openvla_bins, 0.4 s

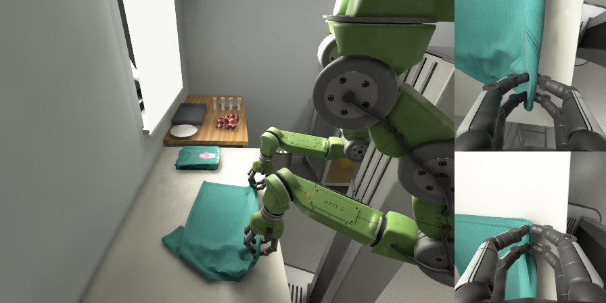R 134 155 1018, -19 82 55, 98 22 0, 0, tips 18 -7 144, 18 7 145, -18 8 145, -18 -7 144. L 91 293 677, -18 82 54, 98 22 -1, 0, tips 19 8 145, 18 -8 144, -18 -8 144, -18 8 144. Base. Camera 711, 1 -85 -53

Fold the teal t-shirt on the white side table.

128 130 129 128 128 128 0 128 128 128 128 128 128 128 128 128 128 128 128 130 142 135 128 129 129 0 128 128 128 128 128 128 128 128 128 128 128 128 128 128 128
